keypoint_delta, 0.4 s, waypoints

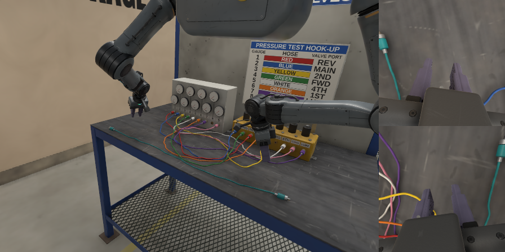R 316 399 728, 31 95 -2, -23 6 -97, 31. L -282 397 1150, -26 85 46, 87 0 49, 31. Base. Camera 492, 2 37 93, 100 -5 0

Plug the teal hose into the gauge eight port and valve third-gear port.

R517527400511500445473494463 L403527476443500481472499449 B500500500
